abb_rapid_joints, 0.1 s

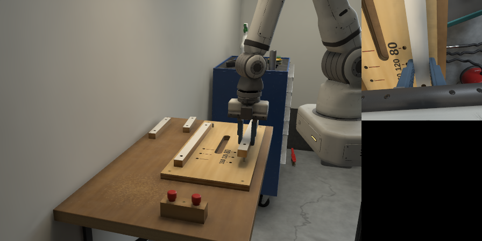R joints -21 23 141 1 16 125, 371 119 69, 0 1 -100, -97 26 0, 25. Torso joints 592. Base. Camera 520 1109 439, 5 -95 -30, -100 -5 0
MoveAbsJ [-20.7,22.8,140.6,1.1,16.5,124.8], vmax, fine, tool0;
g_MoveTo 25.1;
Set_torso [591.5];
Set_base [0.0,0.0,0.0];

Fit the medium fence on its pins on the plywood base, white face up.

MoveAbsJ [-20.7,23.0,140.5,0.8,16.4,124.8], vmax, fine, tool0;
g_MoveTo 15.6;
Set_base [-0.1,0.0,0.0];
